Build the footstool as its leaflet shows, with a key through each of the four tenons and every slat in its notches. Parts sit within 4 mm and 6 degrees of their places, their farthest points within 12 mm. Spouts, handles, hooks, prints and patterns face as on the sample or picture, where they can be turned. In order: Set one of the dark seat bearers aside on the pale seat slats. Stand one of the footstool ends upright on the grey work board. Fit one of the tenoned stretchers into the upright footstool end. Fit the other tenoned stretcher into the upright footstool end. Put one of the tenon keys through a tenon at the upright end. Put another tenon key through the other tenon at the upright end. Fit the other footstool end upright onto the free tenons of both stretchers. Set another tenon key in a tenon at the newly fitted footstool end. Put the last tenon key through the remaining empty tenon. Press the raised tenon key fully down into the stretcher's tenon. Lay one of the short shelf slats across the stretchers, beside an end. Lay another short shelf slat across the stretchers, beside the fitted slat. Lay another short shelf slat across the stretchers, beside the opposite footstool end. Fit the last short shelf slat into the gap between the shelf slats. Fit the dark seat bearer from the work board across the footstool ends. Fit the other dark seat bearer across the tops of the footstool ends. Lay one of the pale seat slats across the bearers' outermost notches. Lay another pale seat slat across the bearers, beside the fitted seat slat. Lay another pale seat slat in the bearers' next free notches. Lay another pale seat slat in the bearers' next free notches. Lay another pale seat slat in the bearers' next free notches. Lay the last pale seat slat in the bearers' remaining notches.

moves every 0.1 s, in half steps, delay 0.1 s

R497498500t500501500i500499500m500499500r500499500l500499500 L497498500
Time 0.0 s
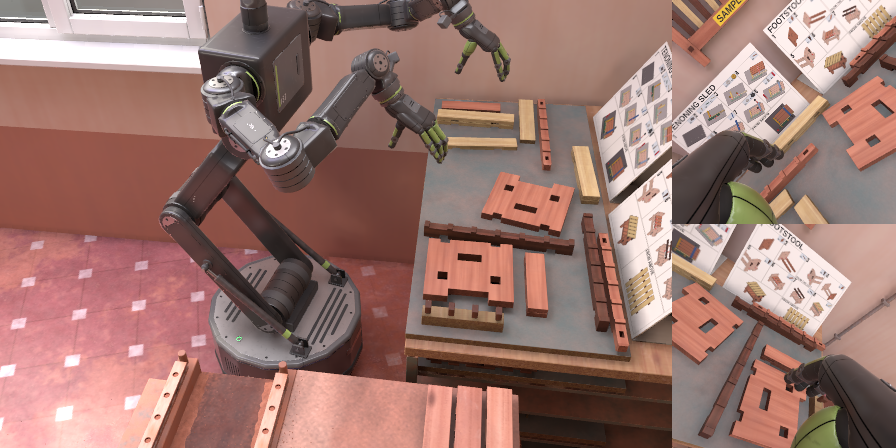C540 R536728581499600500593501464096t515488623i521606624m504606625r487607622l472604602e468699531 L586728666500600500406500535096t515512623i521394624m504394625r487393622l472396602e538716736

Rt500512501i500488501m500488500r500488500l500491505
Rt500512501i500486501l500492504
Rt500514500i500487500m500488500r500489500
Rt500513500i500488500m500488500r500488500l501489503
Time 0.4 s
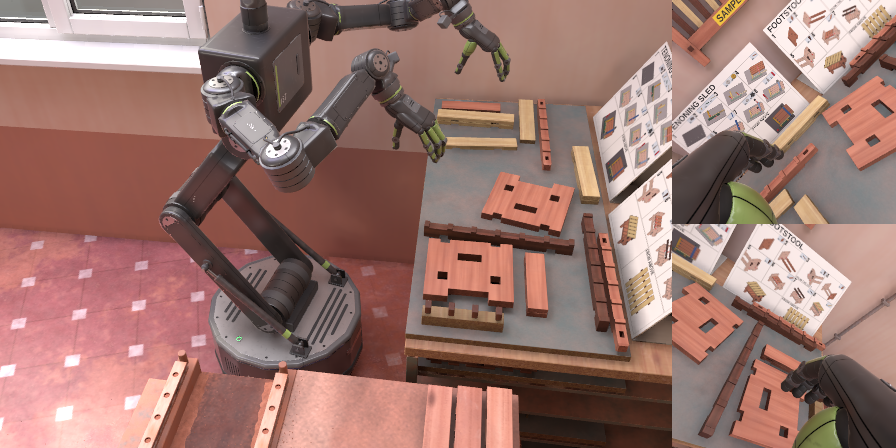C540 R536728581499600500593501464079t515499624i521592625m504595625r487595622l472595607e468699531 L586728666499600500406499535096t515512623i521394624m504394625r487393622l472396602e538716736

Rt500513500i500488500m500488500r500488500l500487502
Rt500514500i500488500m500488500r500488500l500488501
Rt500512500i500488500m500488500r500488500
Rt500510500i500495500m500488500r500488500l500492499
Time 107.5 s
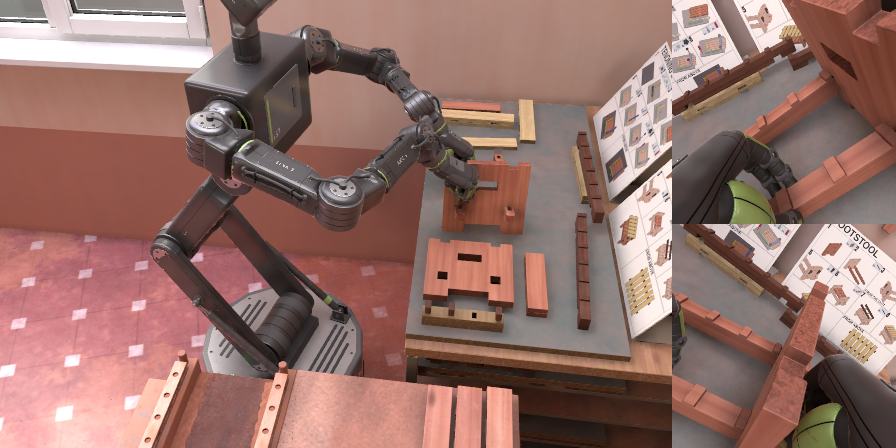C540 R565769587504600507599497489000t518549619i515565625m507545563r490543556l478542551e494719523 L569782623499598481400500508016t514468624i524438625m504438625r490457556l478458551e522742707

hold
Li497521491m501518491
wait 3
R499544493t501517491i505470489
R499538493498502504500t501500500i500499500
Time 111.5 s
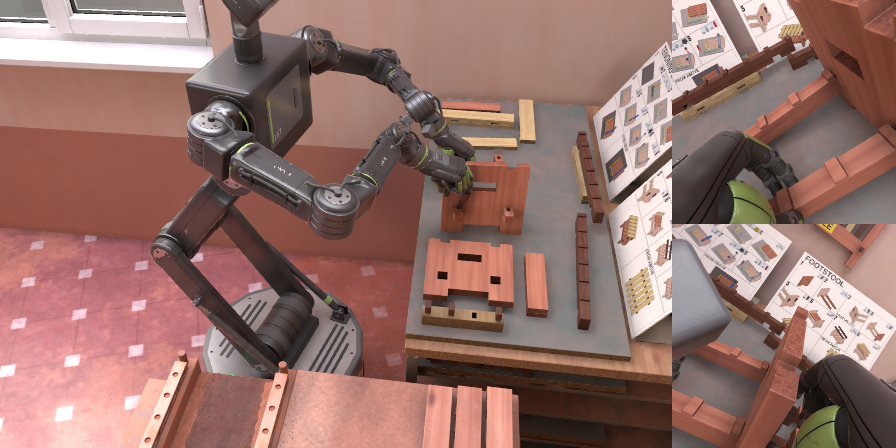C540 R561764587525597507596476488022t515524624i514579625m507543575r490540566l478539559e490720518 L569782623498598481400500508015t515469625i525438625m506438625r490457556l478458551e522742707

R487544498i502480498
Ri502478498
Ri502476497
Ri503475497
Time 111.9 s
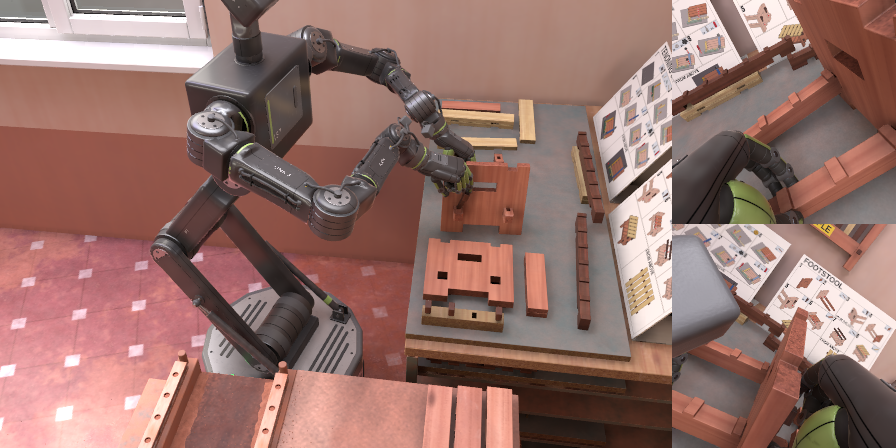C540 R561764588526596507596475488021t515525624i514579625m507543575r490540566l478539559e490721518 L569782623498598481400500508015t515469625i525438625m506438625r490457556l478458551e522742707

Ri503474496
Ri504473496
R484548498i504472495
R482550498i503471495
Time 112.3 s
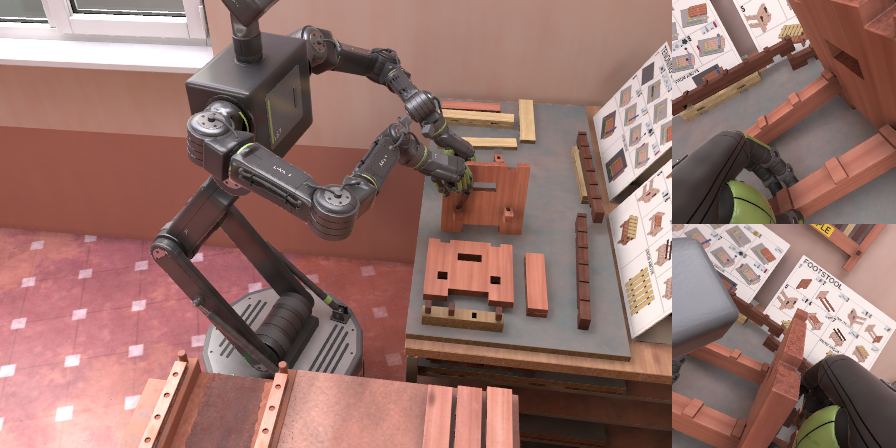C540 R561764588526596507596475488021t514524624i515576626m507543575r490540566l478539559e490721518 L569782623498598481400500508015t515469625i525439625m506438625r490457556l478458551e522742707

R476554498i502471494
R472558497i503469493
R470562495t502499501i504468493
R469566497i504467492
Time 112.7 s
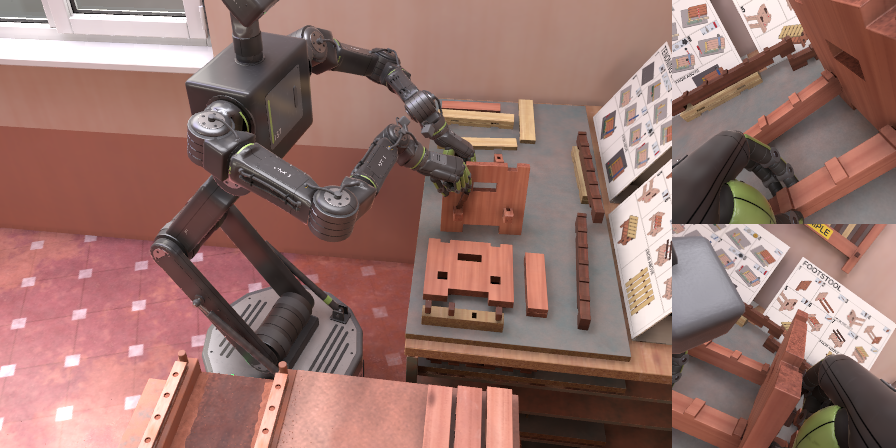C540 R561764588528596507596473488020t514525624i514577626m507543575r490540566l478539559e490721517 L569782623498598480400500508015t515469625i525439625m506438625r490457556l478458551e522742707

R469568497t503498501i504465492
R472568497i505463491 Lt504461481i495522491
hold
R500500497500500500500t504496500 L501498499500500500500
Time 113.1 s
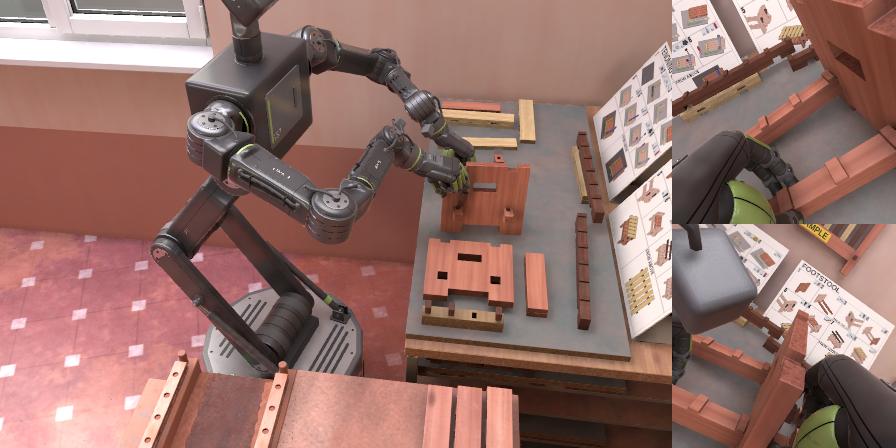C540 R559764588529595507595472489021t513525625i514580626m507543575r490540566l478539559e489722517 L569782623498598480400500508016t515469625i524438625m506438625r490457556l478458551e522742707

Rt504496500i503463490
Rt503497500
Rt499500500i501493496 Lt507461481i497520492
Rt498501500i500498499
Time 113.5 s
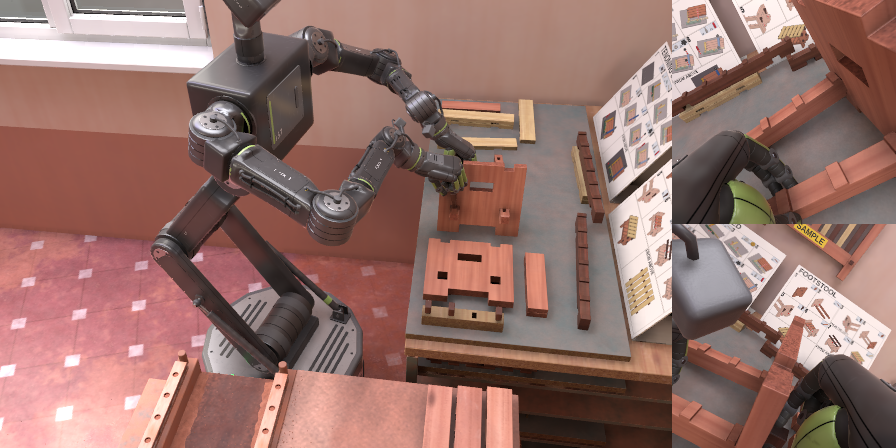C540 R560763588531595507595470489011t517521625i517552621m507543575r490540566l478539559e489722517 L570782622498598480400500508015t513469624i523439625m506437625r490457556l478458551e522742707

Ri500501500
R494510500i500503501
R499512499500500506500i499505502 L497498500
R501516499500500508500i499507502
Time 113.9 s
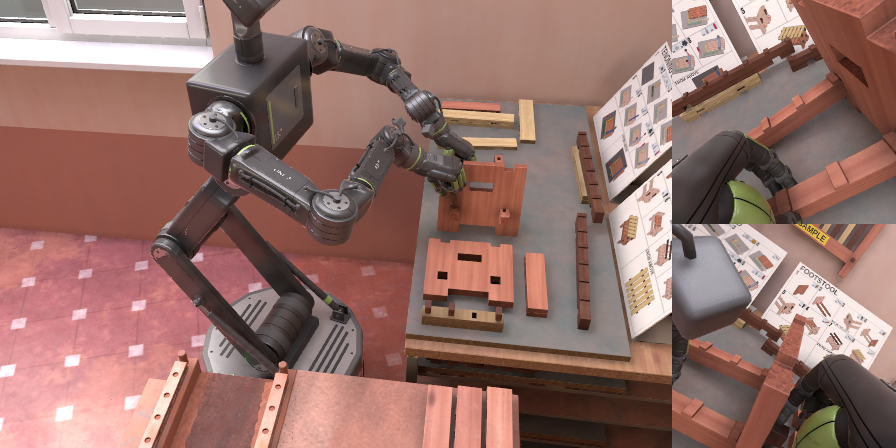C540 R560763588530595508595471489012t516522625i517555621m507543575r490540566l478539559e489722517 L570782623498598480400500508016t513469624i523439626m506437625r490457556l478458551e522742707

R504522496500502508500i498510503
R506528494500502508500i498510503
R507530493501502510500i498509503
R506536492500502511500i499511503
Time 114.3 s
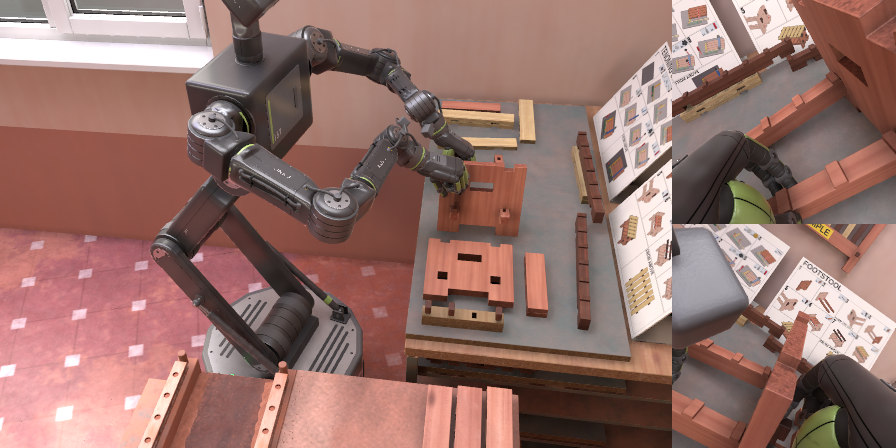C540 R561764588527596508596474488016t515522625i516562623m507543575r490540566l478539559e490722518 L569782623498598480400500508016t513469624i523439626m506437625r490457556l478458551e522742707

R507542490498502513500t500501499i498513503
R511530495501500510500i499507501
R506510497501500507500i500499500 Lt508461480m500518491
R500506500
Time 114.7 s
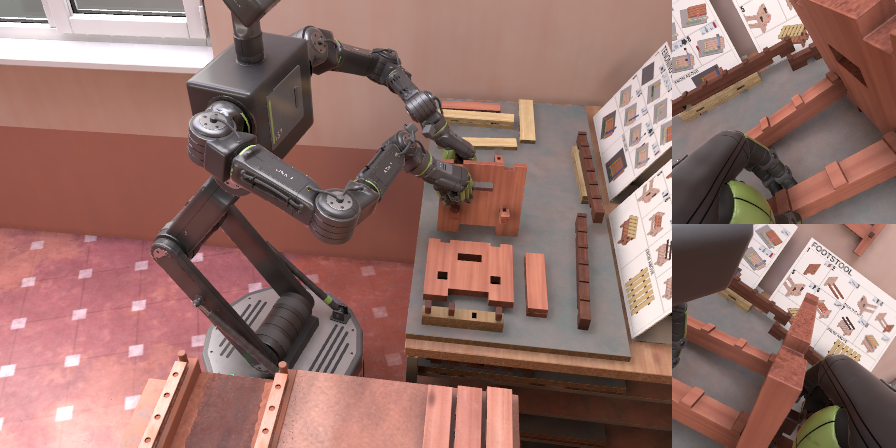C540 R563771587520598508597481488021t515523624i514574626m507543574r490540566l478539559e490724519 L570782623498598480400500508016t513469624i523439626m505437625r490457556l478458551e522742707

R500504500500500503500m499501500e504494504
Rt500500501
hold
Rm500500501
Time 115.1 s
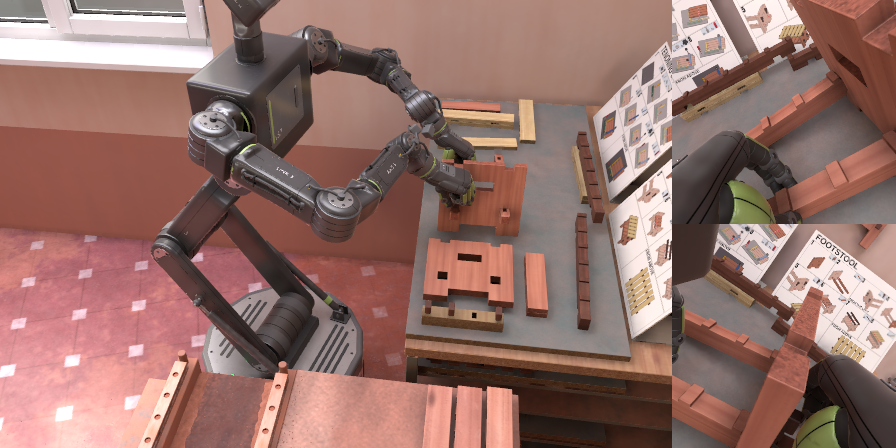C540 R563772586518598508598483487020t515523624i515572626m506544573r490540566l478539559e491723519 L570782623498598481400500508015t513469624i523439626m507437625r490457556l478458551e522742708

Rm500500502
hold
R494498500
R494496500500500503500
R493492498 Lt509461480
R494482497
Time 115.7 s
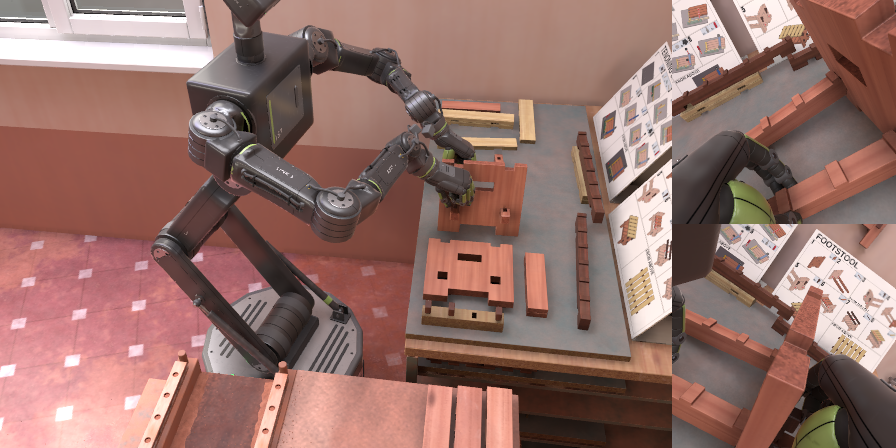C540 R563772586517598508598484487020t515523625i515572626m506544575r490540566l478539559e490723519 L570782623498598480400500508015t513469624i523439626m507437625r490457556l478458551e522742708

R494470494500500500500
R496460493
R497456491
R496458490m500500499
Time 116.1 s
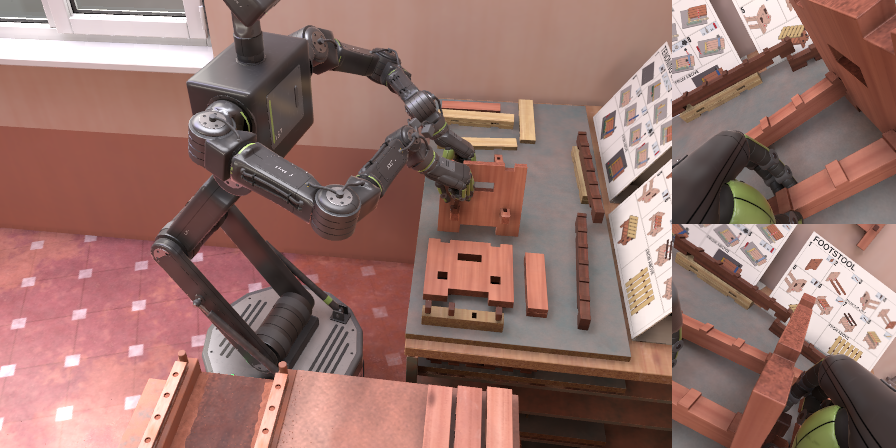C540 R562766586516598508598485487020t515523625i515572626m506544575r490540566l478539559e490720518 L569782623498598480400500508016t514469624i523439626m508437625r490457556l478458551e522742707

R497466491
R497478494
hold
hold
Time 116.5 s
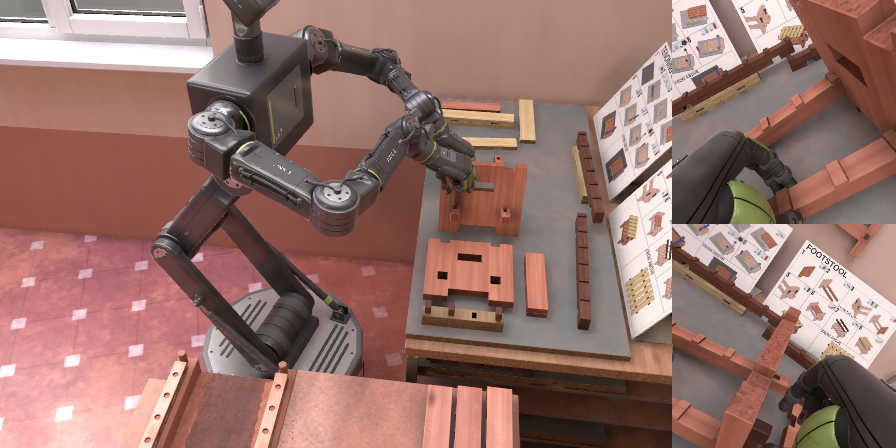C540 R562760584516598508598485487019t515523625i515571626m506543574r490540566l478539559e490717517 L569782622498598480400500509016t514469624i523439626m508438625r490457556l478458551e522742707

hold
R494498503e504494504
R490500504500502500500
R484500510499502499500
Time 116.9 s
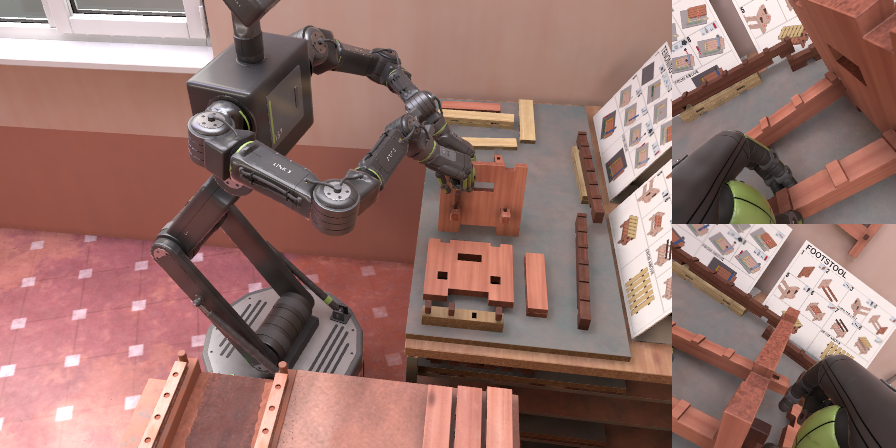C540 R562760584516598508598485487019t515523625i515571626m506543574r490540566l478539559e490716517 L570782623498598480400500508016t514469624i523439626m508438625r490457556l478458551e522742707

R480502514497502497500
R478504515499504496500 Lt509461480
R480504514499504496500
R484506510497502497500
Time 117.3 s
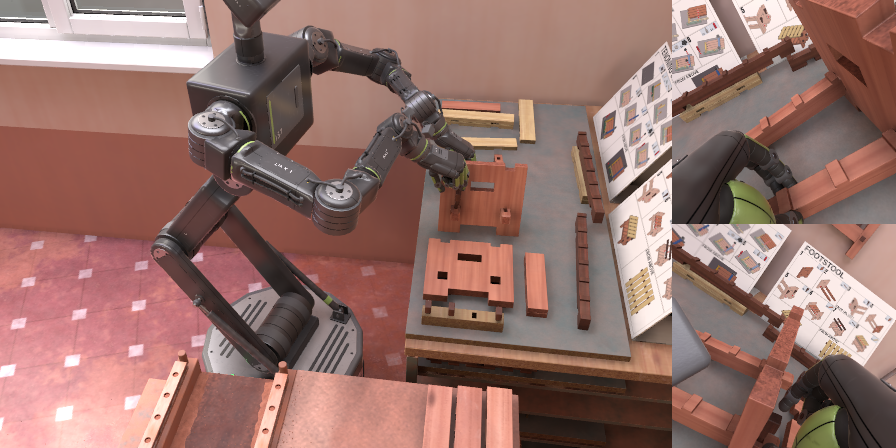C540 R558761587518598506597483485019t515523625i515571626m506543574r490540566l478539559e491717518 L570782623498598480400500508016t515469624i523439626m508438625r490457556l478458551e522742707

R489508505
R493512501
R496514498
R496514496
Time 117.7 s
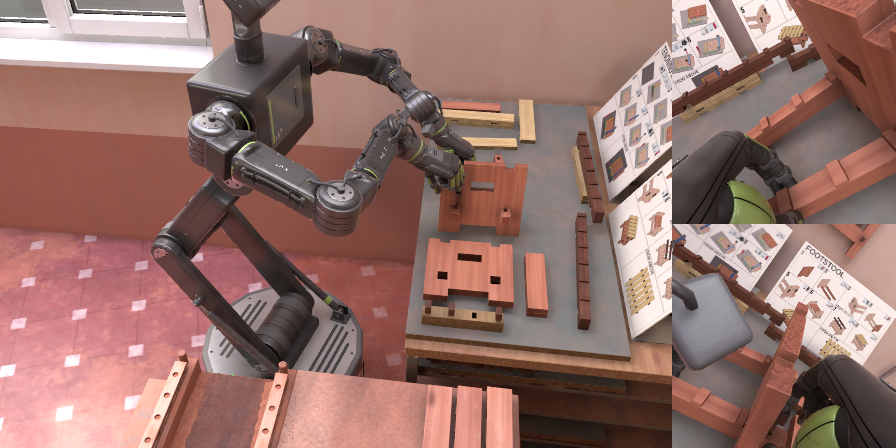C540 R557763589519598505597482485019t515523625i515571626m506543574r490540566l478539559e491719519 L569782623498598480400500509016t515469624i523439626m508438625r490457556l478458551e522742707

R496520496
R496528496i500499500
R494536494e497512500
R494542494i501497500e497512500
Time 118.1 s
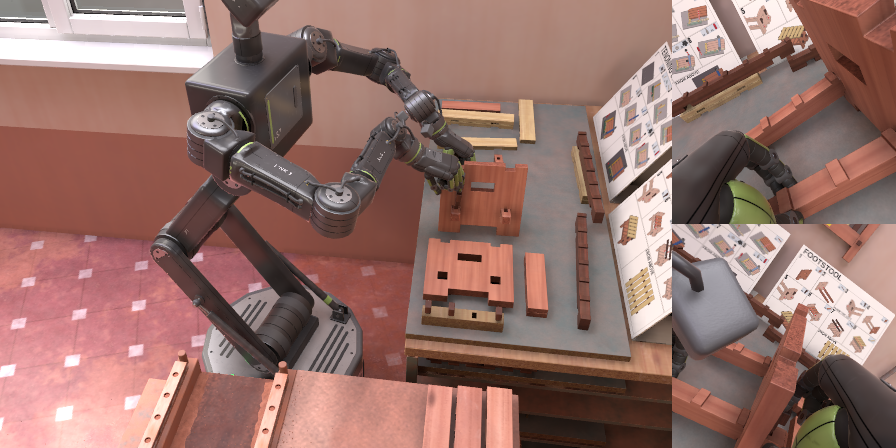C540 R557763588522597505597479485020t515523625i514573625m506543574r490540566l478539559e491720519 L569782623499598480400500509016t515469624i523439626m508438625r490457556l478458551e522742707

R494548494
R496552493
R496552493i501495501
R494552494i501494501
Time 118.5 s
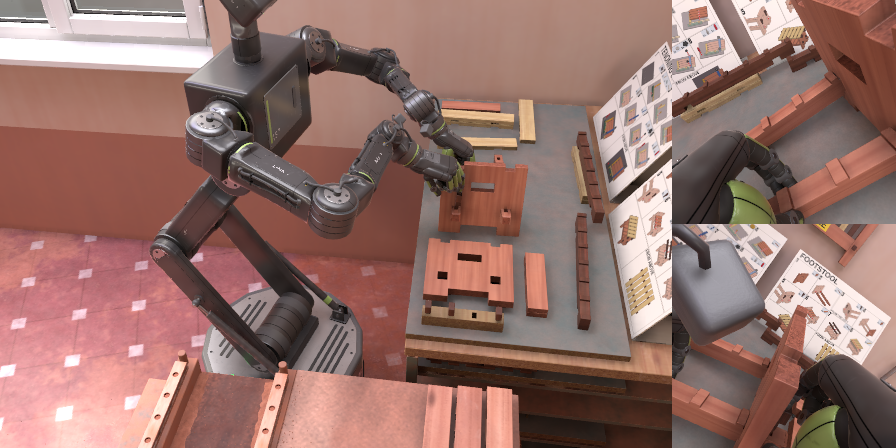C540 R557764588525597505596476485021t515523625i514574625m506543574r490540566l478539559e491720518 L569782623499598480400500509016t516469624i523438626m508438625r490457556l478458551e522742707

hold
R497552494i502492501
Ri502491500
Ri502490500
R497550494
R496546496503500514500i502490500
R497538497501500513500i502489500
